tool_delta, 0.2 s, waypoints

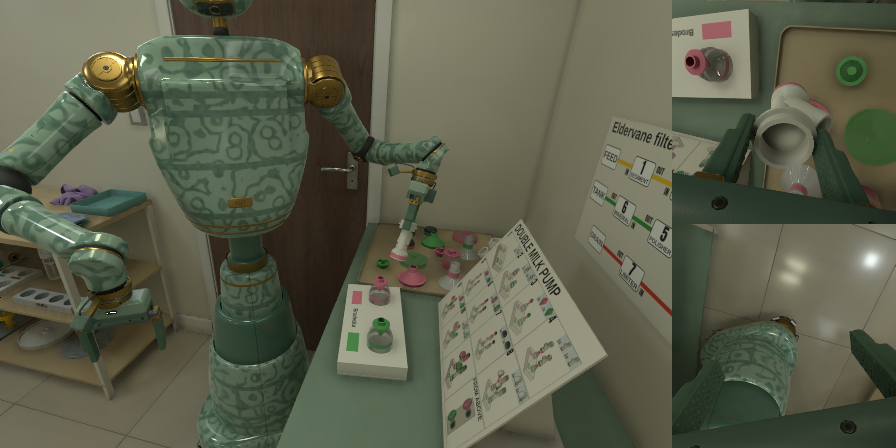R -412 503 522, 0 100 0, -96 0 -27, 110. L 204 388 873, -27 93 -24, 33 32 89, 51. Base. Camera 1366, 0 40 91, 100 0 0

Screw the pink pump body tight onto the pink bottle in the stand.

R500500500 L486435506493500492490 B500500500
